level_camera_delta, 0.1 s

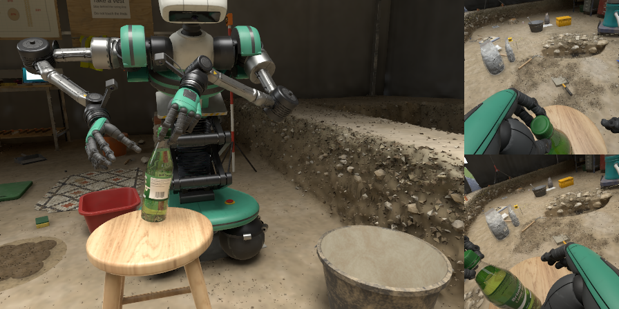R -282 176 786, 75 62 -24, -30 0 -95, 96, tips 15 -11 123, 21 102 125, 4 104 125, -13 105 122, -28 103 103. L -168 131 756, -48 87 -14, -26 1 97, 16, tips 12 -30 124, 23 -63 125, -1 -60 124, -10 -43 56, -22 -42 51. Camera 795, -1 23 97, 100 3 0

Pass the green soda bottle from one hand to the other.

R500499500500500500500t500500501i500502500m500500500r500500500l500500500 L500499500500500500485t506463483i497520492m506520489r500500499l500500500
